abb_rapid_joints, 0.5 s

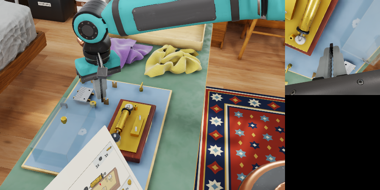R joints -10 13 94 0 74 50, 767 121 118, 0 0 -100, 64 76 0, 5. Camera 429 679 662, 27 -71 -65, -93 -37 2
MoveAbsJ [-9.8,12.5,93.5,-0.3,73.6,50.0], vmax, fine, tool0;
g_MoveTo 4.9;

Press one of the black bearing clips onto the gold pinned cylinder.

MoveAbsJ [-12.7,8.9,98.2,0.1,72.4,28.9], vmax, fine, tool0;
g_MoveTo 0.0;
